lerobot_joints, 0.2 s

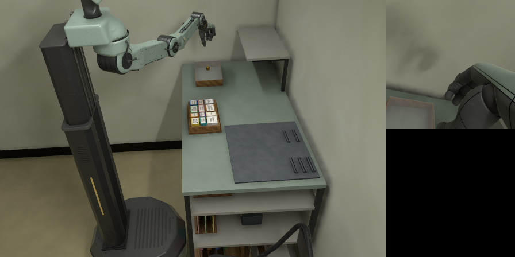R joints -60 69 31 1 -53 -2, 514 783 257, 8 15 -98, 48 86 17, 46, tips 20 24 149, 31 88 150, 8 88 150, -14 49 80. Torso joints 658. Base. Camera 359 -1313 1178, 1 79 -61, 100 -5 -5
{"j1.pos": -59.5, "j2.pos": 68.6, "j3.pos": 31.3, "j4.pos": 1.3, "j5.pos": -52.9, "j6.pos": -1.8, "grip.pos": 40, "thumb_x.pos": 19.8, "thumb_y.pos": 23.8, "thumb_z.pos": 149.0, "index_x.pos": 30.9, "index_y.pos": 88.4, "index_z.pos": 149.7, "middle_x.pos": 8.1, "middle_y.pos": 88.5, "middle_z.pos": 150.2, "ring_x.pos": -13.6, "ring_y.pos": 48.5, "ring_z.pos": 79.7, "t1.pos": 658.5, "forward.pos": 0.0, "left.pos": 0.0, "turn_left.pos": 0.0}

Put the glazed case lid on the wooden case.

{"j1.pos": -59.5, "j2.pos": 68.9, "j3.pos": 31.7, "j4.pos": 1.3, "j5.pos": -53.7, "j6.pos": -1.8, "grip.pos": 40, "thumb_x.pos": 19.7, "thumb_y.pos": 23.8, "thumb_z.pos": 149.0, "index_x.pos": 30.9, "index_y.pos": 88.5, "index_z.pos": 149.7, "middle_x.pos": 8.1, "middle_y.pos": 87.7, "middle_z.pos": 150.1, "ring_x.pos": -13.6, "ring_y.pos": 48.5, "ring_z.pos": 79.8, "t1.pos": 630.5, "forward.pos": 0.0, "left.pos": 0.0, "turn_left.pos": 0.0}
